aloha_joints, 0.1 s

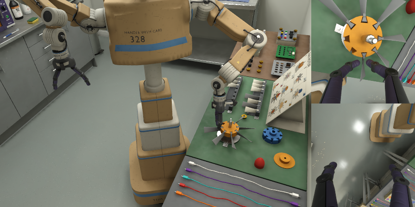R joints -15 131 20 133 -61 28 63, 272 -385 1167, 0 0 -100, 0 100 0, 126, tips 0 -74 146, 0 74 147. L joints 56 48 -91 104 -57 -36 -51, 344 290 860, 21 -2 -98, 97 -10 21, 14, tips 0 15 146, 0 -15 146. Torso joints 640. Base. Camera 1265 -62 1809, -77 4 -63, 11 99 -8
[0.971, 0.829, -1.583, 1.809, -1.000, -0.636, -0.890, 0.11, 0.000, 0.015, 0.146, 0.000, -0.015, 0.146, -0.267, 2.285, 0.352, 2.320, -1.064, 0.482, 1.104, 1.00, 0.000, -0.074, 0.146, 0.000, 0.074, 0.147, 0.640, 0.000, 0.000, 0.000]

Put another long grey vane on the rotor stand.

[1.004, 0.905, -1.565, 1.924, -1.070, -0.625, -0.842, 0.11, 0.000, 0.015, 0.146, 0.000, -0.015, 0.146, -0.266, 2.285, 0.352, 2.321, -1.065, 0.482, 1.104, 1.00, 0.000, -0.074, 0.146, 0.000, 0.074, 0.147, 0.640, 0.000, 0.000, 0.000]
